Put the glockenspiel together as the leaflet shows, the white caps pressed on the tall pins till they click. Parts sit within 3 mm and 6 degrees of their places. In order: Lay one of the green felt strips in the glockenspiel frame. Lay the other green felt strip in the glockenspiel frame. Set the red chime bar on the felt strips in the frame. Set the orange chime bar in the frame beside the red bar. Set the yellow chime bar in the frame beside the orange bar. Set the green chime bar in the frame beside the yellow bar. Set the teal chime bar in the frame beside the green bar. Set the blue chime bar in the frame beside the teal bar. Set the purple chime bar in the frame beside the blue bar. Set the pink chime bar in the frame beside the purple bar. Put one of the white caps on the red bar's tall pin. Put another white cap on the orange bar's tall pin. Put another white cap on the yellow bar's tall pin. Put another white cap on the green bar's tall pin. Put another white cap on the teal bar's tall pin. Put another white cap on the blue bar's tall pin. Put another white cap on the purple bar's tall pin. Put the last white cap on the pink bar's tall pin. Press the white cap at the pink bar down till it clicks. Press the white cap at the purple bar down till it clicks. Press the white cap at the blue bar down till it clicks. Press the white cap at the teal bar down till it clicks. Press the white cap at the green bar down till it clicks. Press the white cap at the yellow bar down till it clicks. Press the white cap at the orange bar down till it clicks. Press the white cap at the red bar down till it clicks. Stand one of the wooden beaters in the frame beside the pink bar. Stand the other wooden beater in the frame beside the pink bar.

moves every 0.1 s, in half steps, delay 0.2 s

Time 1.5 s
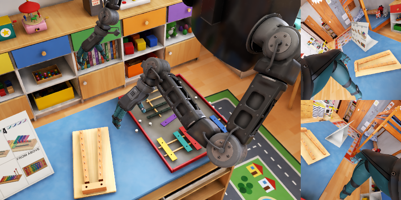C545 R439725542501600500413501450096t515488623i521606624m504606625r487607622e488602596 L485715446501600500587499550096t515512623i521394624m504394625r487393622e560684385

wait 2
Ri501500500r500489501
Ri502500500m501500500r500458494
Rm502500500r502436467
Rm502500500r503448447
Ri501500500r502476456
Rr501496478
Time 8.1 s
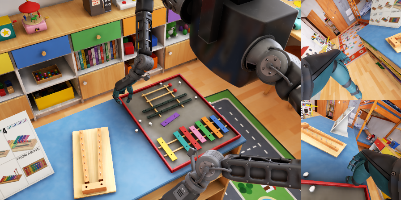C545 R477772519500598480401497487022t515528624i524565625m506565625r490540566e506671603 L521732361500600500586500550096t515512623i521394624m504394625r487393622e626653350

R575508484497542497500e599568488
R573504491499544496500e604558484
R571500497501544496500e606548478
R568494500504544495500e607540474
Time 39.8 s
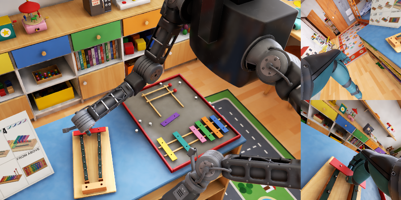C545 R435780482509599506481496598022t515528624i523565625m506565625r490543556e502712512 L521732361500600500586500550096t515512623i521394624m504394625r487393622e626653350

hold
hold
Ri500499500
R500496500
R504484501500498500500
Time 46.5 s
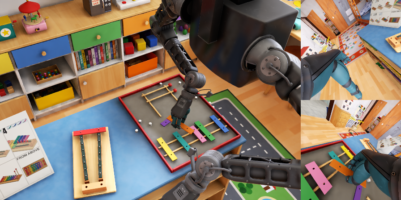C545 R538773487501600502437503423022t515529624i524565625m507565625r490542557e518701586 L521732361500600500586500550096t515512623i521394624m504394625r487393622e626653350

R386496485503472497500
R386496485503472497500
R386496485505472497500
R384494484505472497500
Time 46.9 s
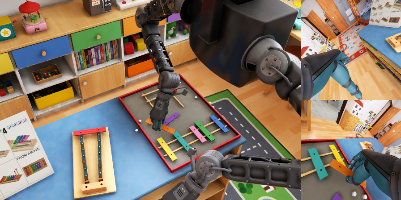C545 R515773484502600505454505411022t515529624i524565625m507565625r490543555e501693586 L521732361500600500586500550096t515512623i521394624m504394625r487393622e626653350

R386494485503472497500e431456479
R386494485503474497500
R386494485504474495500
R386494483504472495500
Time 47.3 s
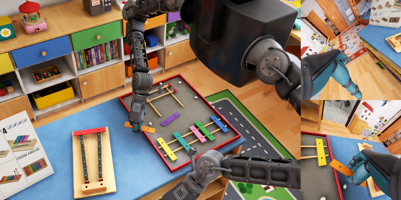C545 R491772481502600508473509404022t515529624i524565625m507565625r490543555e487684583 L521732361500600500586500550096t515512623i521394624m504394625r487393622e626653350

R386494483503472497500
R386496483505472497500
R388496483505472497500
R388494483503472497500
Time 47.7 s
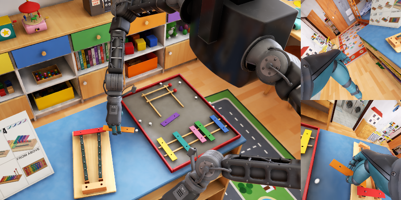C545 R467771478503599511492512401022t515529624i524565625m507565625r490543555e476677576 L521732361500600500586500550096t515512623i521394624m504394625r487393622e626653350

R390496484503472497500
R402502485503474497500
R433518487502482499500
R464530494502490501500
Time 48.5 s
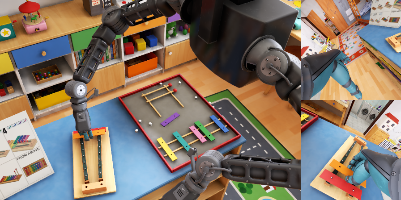C545 R437775473502599516519515403022t515529624i524565625m507565625r490543555e467679556 L521732361500600500586500550096t515512623i521394624m504394625r487393622e626653350

hold
R504504499
R504504499502498501500
R504506499
R500506500
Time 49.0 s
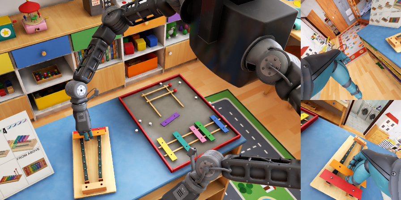C545 R437775473501599516519516403022t515529624i524565625m507565625r490543555e467680556 L521732361500600500586500550096t515512623i521394624m504394625r487393622e626653350

R499508502
R500510500
R500510500
R500510500
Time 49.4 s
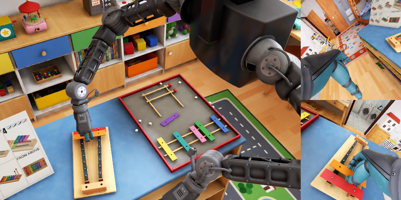C545 R437777473501599517520516403022t515529624i524565625m507565625r490543555e467680555 L521732361500600500586500550096t515512623i521394624m504394625r487393622e626653350

R499510502
R500510500
hold
R500500500
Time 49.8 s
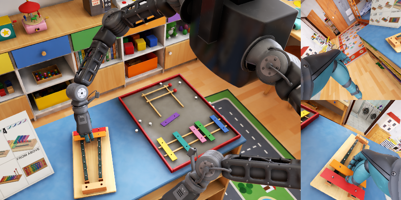C545 R437779473501599517519516403022t515528624i524565625m507565625r490543555e467681555 L521732361500600500586500550096t515512623i521394624m504394625r487393622e626653350

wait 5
Rt501509498i499496499m499496499
R502500501t500503500i500499500m500499500
R502498501t500499500i500501500m500501500
Rt500498500i500502500m500502500
hold
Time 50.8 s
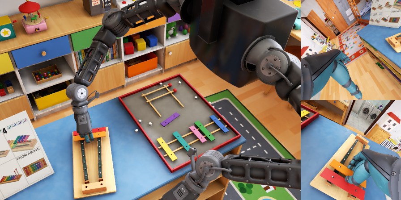C545 R437779473501599517520516403023t515528625i524566625m506566625r490543555e467681555 L521732361500600500586500550096t515512623i521394624m504394625r487393622e626653350

hold
Rr500499504
R500496500r500497506
R500488500r500498508
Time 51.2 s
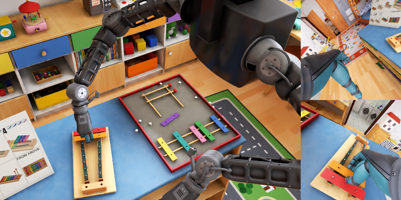C545 R437779473501599516520516403026t515526624i524567625m506567625r490543555e467681555 L521732361500600500586500550096t515512623i521394624m504394625r487393622e626653350

R509468498498504499500
R522454496498510499500r500500504
R549466495498522501500r500500503
R575488490497530503500
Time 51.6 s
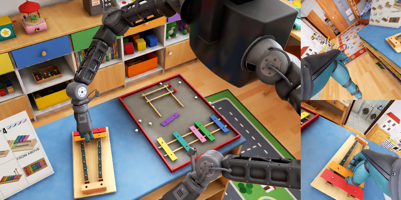C545 R438776473501599516519516403026t515526624i524567625m506567625r490540563e467680556 L521732361500600500586500550096t515512623i521394624m504394625r487393622e626653350

R593504489495536503500
R593504487495536503500
R593502489493538502500
R591502486493538504500
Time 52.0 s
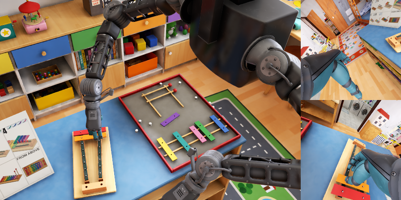C545 R454772471502599513496513401026t515526624i524567625m506567625r490540566e470678566 L521732361500600500586500550096t515512623i521394624m504394625r487393622e626653350

R593504487495538505500
R591504486495536505500
R591502488495538505500
R591504488495538505500
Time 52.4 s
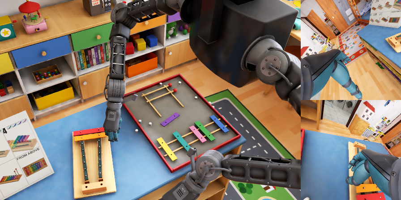C545 R473772468503600509470509405026t515526624i524567625m506567625r490540566e479687571 L521732361500600500586500550096t515512623i521394624m504394625r487393622e626653350

R591502486495538505500
R589502486495536505500
R589502487495536505500e561556484
R591504488495536505500e567556477
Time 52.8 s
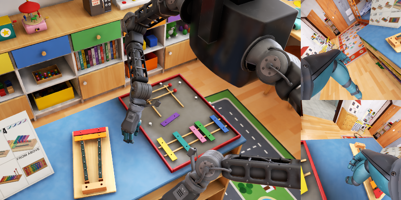C545 R490772466502600505448505415026t515526624i524567625m506567625r490540566e488696571 L521732361500600500586500550096t515512623i521394624m504394625r487393622e626653350

R593504487495536505500e574556473
R593504487495536503500e581552471
R588510489495536503500e580546466
R577518491497532503500
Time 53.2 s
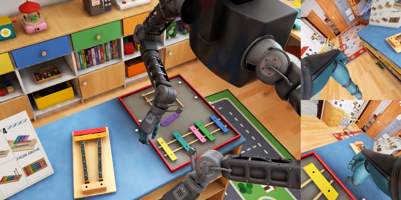C545 R508773463500600501428500431026t515526624i524567625m506567625r490540566e502707567 L521732361500600500586500550096t515512623i521394624m504394625r487393622e626653350

R554530492497522503500
R530538496499510502500
R511528499500504500500
hold
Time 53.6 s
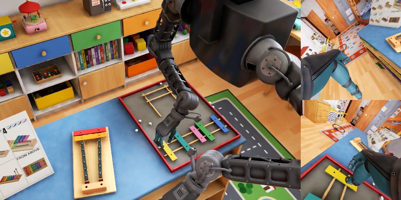C545 R524776461498600498414497449026t515526624i524567625m506567625r490540566e517715561 L521732361500600500586500550096t515512623i521394624m504394625r487393622e626653350

hold
R498500501
hold
hold
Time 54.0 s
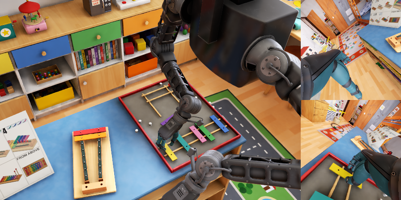C545 R525779461498600498413497450026t515526624i524567625m506567625r490540566e519716560 L521732361500600500586500550096t515512623i521394624m504394625r487393622e626653350

hold
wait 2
R499514502
R499526502
R499528502
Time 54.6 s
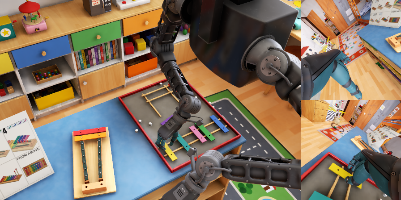C545 R525780461498600498413497450026t515526624i524567625m506567625r490540566e518716560 L521732361500600500586500550096t515512623i521394624m504394625r487393622e626653350

R500522500499500502500
R500512500
hold
R500500500
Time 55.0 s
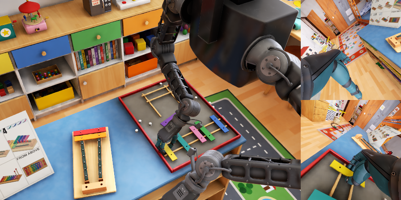C545 R525785461497600498413496450026t515526624i524567625m506567625r490540566e519716559 L521732361500600500586500550096t515512623i521394624m504394625r487393622e626653350

hold
Rt500505500i500496500m500495500
hold
Rt500505500i500496500m500495500
Rt500504499i500499500m500499499
Rt500509498i499498499m500497498r500500498
Rt501513496i499496498m500495497r500500497
R500496500i499495498
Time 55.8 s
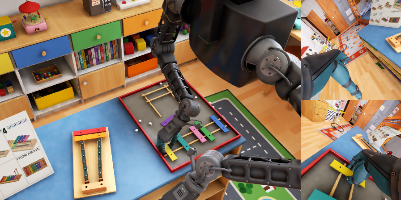C545 R525785461497600498413496450023t515527625i524566626m506565626r490540566e519716559 L521732361500600500586500550096t515512623i521394624m504394625r487393622e626653350

R498472501t501512497i500494499m500493498r500500497
R489446501501496498500r500500497e480492511
R460446501502484499500e451482518
R431462501505472497500r500500497e429470524
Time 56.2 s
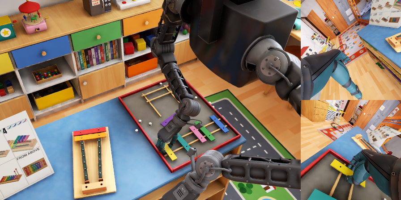C545 R524781461497600498414496450022t515529624i524566625m507565625r490540562e518716561 L521732361500600500586500550096t515512623i521394624m504394625r487393622e626653350

R412478504505466497500e420460527
R410488504505464495500r500501497e418454525
R410494504505462495500e421450522
R410494502505462495500e425448516
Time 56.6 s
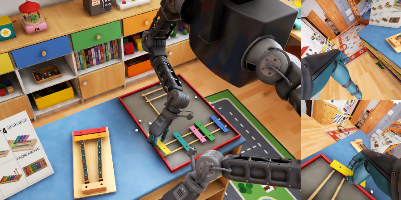C545 R510774462499600500425499434022t515528625i524565626m507565626r490540559e502708566 L521732361500600500586500550096t515512623i521394624m504394625r487393622e626653350

R408494503504464495500t501513497r500501498e428446513
R408494503504464495500
R407494505505464495500
R410492504505462497500
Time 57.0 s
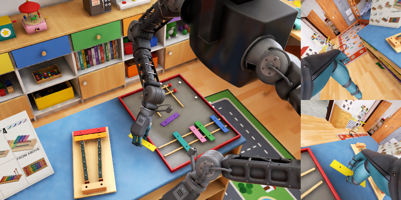C545 R492774463502600504445504416021t515529625i524565626m507565626r490542556e488697568 L521732361500600500586500550096t515512623i521394624m504394625r487393622e626653350

R410492504504462495500
R410494504504462495500
R408494503505464495500
R410494504505464495500
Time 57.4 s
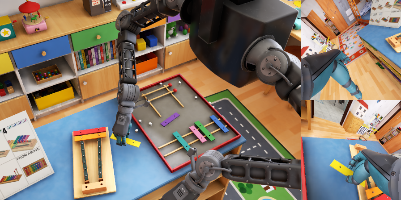C545 R473772464503600508470509405021t515529625i524565626m507565626r490542556e476686566 L521732361500600500586500550096t515512623i521394624m504394625r487393622e626653350

R410494504505464495500
R412494504505462495500
R415496501505462495500
R421500501503466497500
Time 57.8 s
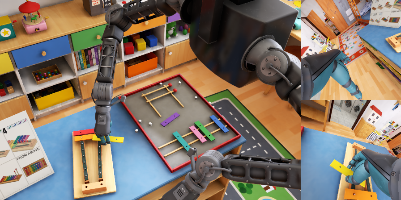C545 R454771465503599513496513401021t515529625i524565626m507565626r490542556e467678560 L521732361500600500586500550096t515512623i521394624m504394625r487393622e626653350

R442514500503474497500
R466528501502484499500
R487526501
R498512501500498500500
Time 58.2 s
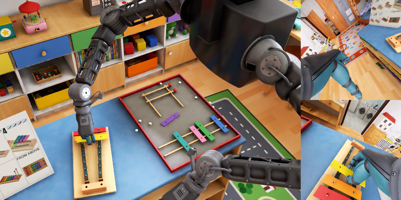C545 R440772465503599515516515402021t515529625i524565626m507565626r490542556e465679553 L521732361500600500586500550096t515512623i521394624m504394625r487393622e626653350

hold
hold
hold
R500502500t502512496i499494498r500501500
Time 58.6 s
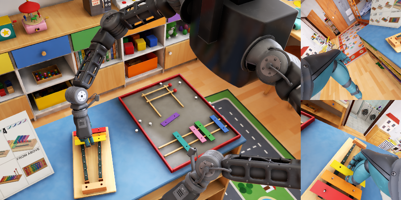C545 R439775465503599516519515403021t515529625i524565626m507565626r490542556e466681550 L521732361500600500586500550096t515512623i521394624m504394625r487393622e626653350

R498504499501500502500
R499506498
R501508498e497498495
R500512500e499500496
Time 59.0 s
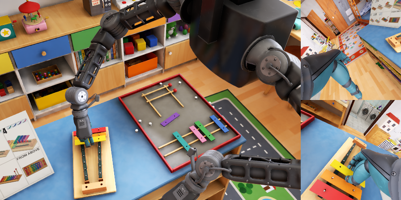C545 R439776465501599516519516403021t516528624i524565625m507565626r490543556e466681549 L521732361500600500586500550096t515512623i521394624m504394625r487393622e626653350

R500510500e501502496
R500510500e503504497
R500510500
hold
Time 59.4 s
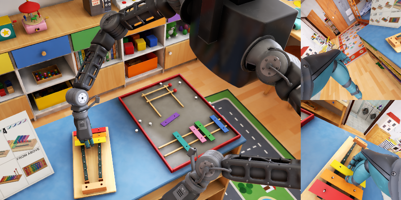C545 R439778465501599516519516403021t516528624i524565625m507565626r490543556e465681549 L521732361500600500586500550096t515512623i521394624m504394625r487393622e626653350

hold
R500500500
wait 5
Rt500506499i499497500m499497499
R500498500t500499500i500499500m500499500
Rt500498500i500502500m500502500
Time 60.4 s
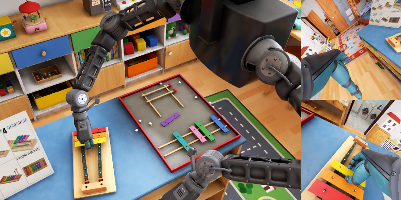C545 R439779465501599516519516403022t516528624i524565625m507565626r490543556e466682548 L521732361500600500586500550096t515512623i521394624m504394625r487393622e626653350

hold
hold
Rm500502500r500499502
R500498500r500499505
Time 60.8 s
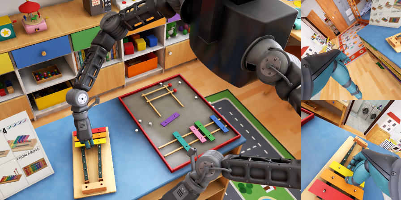C545 R439779465501599516519516403025t516526624i524567625m507566626r490543556e466682548 L521732361500600500586500550096t515512623i521394624m504394625r487393622e626653350

R500494500t499500500m500501500r500497506
R508480502498502499500r500498506
R520458503498506499500r500499505
R545458509499514502500r500500504
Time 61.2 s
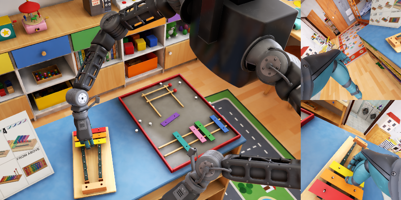C545 R439777465502599516519515403026t515526624i524567625m507568626r490540562e465681549 L521732361500600500586500550096t515512623i521394624m504394625r487393622e626653350

R579478516497522503500
R609498520497526503500
R618504523496530501500
R615504518496530501500
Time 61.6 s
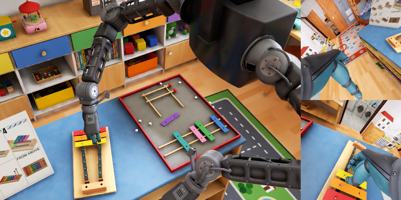C545 R454772468501599514505514401026t515526624i524567625m507568626r490540566e467677561 L521732361500600501586500550096t515512623i521394624m504394625r487393622e626653350

R613504519495530503500
R615504520495530503500
R612504521495532503500
R611504519495532503500
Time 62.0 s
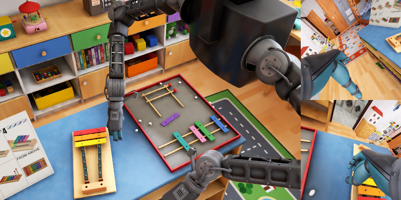C545 R478772472503599511484511402026t515526624i524567625m507568626r490540566e476682572 L521732361500600500586500550096t515512623i521394624m504394625r487393622e626653350

R611502519495530503500
R613502519497530503500e557540520
R613504519496530505500e560542515
R613504519495530505500e568546511
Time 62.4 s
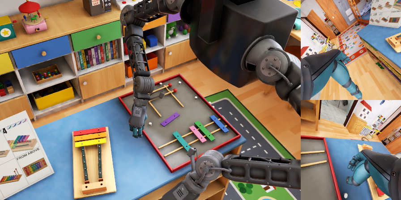C545 R501772476503600507462508408026t515526624i524567625m507568626r490540566e488690578 L521732361500600500586500550096t515512623i521394624m504394625r487393622e626653350

R615504520495530503500e574546510
R615502520495530503500e577546505
R615502520497530503500e583544500
R613504519496530505500e588542496
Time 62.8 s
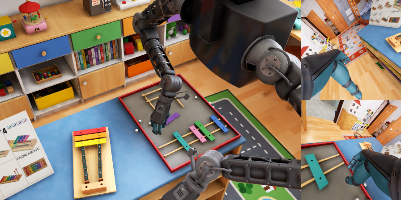C545 R524773480502600503443504418026t515526624i524567625m507568626r490540566e502699580 L521732361500600500586500550096t515512623i521394624m504394625r487393622e626653350

R615504520496528505500e593538493
R615504520497528503500e594532491
R613502519495530503500e595526487
R609506518495530503500e594522485
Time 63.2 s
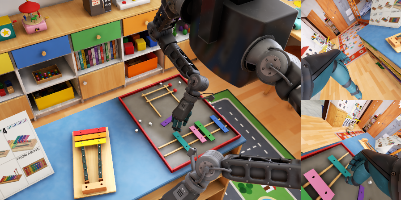C545 R548773484499600501427500432026t515526624i524567625m507568626r490540566e521707579 L521732361500600500586500550096t515512623i521394624m504394625r487393622e626653350

R605512519497528503500e590518482
R583522515498522501500
R552536508498512501500
R522536504499506502500
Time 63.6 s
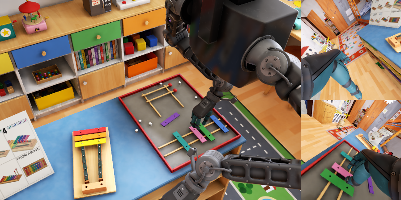C545 R567775487498600498416497446026t515526624i524567625m507568626r490540566e536710576 L521732361500600500586500550096t515512623i521394624m504394625r487393622e626653350

R506520502
hold
hold
hold
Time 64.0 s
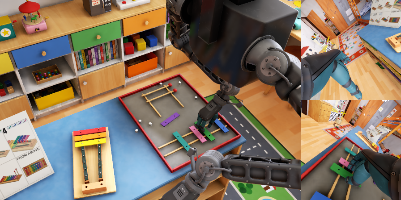C545 R572780488497600498413496450026t515526624i524567625m507568626r490540566e542711573 L521732361500600500586500550096t515512623i521394624m504394625r487393622e626653350

R498512501
R496522501501498498500
R496524501
R498518499
R500512500
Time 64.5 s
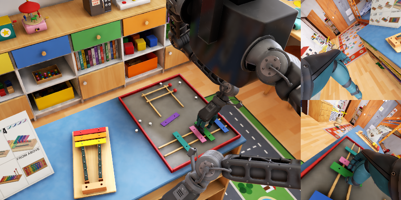C545 R571783488497600498414497449026t515526624i524567625m507568626r490540566e541712573 L521732361500600500586500550096t515512623i521394624m504394625r487393622e626653350

hold
hold
Rm499501500
hold
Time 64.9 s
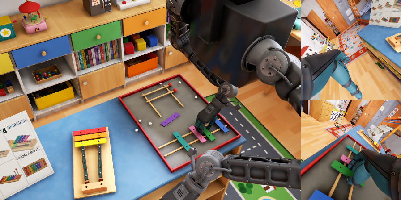C545 R571785488497600498414497449026t515526624i524567625m507567625r490540566e542712573 L521732361500600500586500550096t515512623i521394624m504394625r487393622e626653350

Rt500504500i500495500m500496500
hold
Rt500501500i500495500m500495500
Rt500503499i499499499m500499499
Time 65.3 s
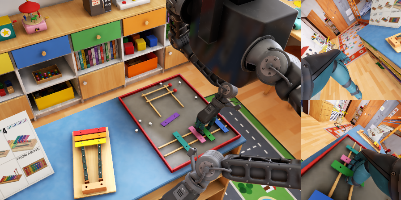C545 R571785488497600498414497449025t515527624i524566625m506567625r490540566e542712573 L521732361500600500586500550096t515512623i521394624m504394625r487393622e626653350

Rt501508498i499498499m500498499r500500499
Rt501513497i499496499m500497498r500500497
R500496500i499495499m500496498
R497472497t501512497i499494498m500495498r500500497
